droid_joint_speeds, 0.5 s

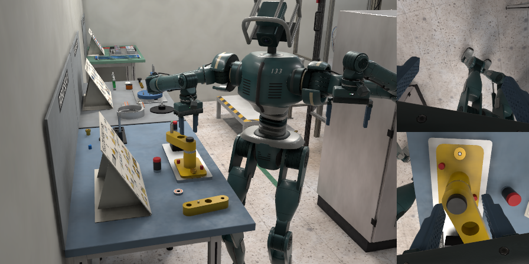R joints 74 53 -66 122 -92 104 7, 377 -204 1045, 0 0 -100, 87 -49 0, 50. L joints 116 87 -86 120 -73 115 -123, 310 390 1169, 0 0 -100, 34 -94 0, 110. Torso joints 453. Base. Camera 1654 613 1608, -80 -48 -35, -52 86 0

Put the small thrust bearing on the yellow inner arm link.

[-0.06, -0.43, -0.24, -0.75, -0.34, -0.25, -0.34, 0.55, 0.00, 0.00, 0.00, 0.00, 0.00, 0.00, 0.00, 0.00, 0.000, 0.000, 0.000, 0.000]
